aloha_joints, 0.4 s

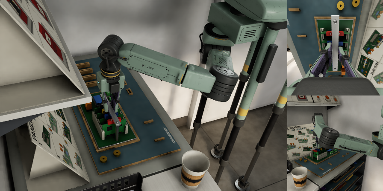R joints -61 105 79 98 74 98 50, 718 85 129, 0 0 -100, 100 0 0, 17. Torso joints 556. Base. Camera 1024 915 932, -36 -68 -64, -91 41 8
[-1.065, 1.828, 1.379, 1.714, 1.284, 1.718, 0.878, 0.15, 0.556, 0.000, 0.000, 0.000]

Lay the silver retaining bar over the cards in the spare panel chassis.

[-1.068, 1.819, 1.388, 1.725, 1.295, 1.707, 0.874, 0.00, 0.556, 0.000, 0.000, 0.000]
